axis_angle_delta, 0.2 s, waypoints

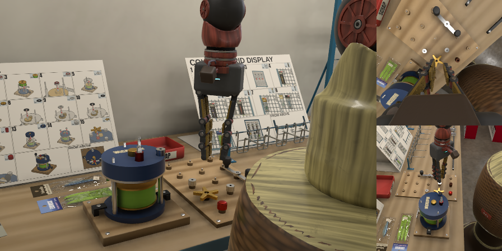R 307 -241 121, 1 1 -100, -100 -9 -1, 23. Camera 84 472 385, 36 -89 -28, -93 -38 2

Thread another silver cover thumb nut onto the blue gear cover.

position: -1.9 -2.6 -2.7; rotation: -0.03 0.00 1.00 27.5
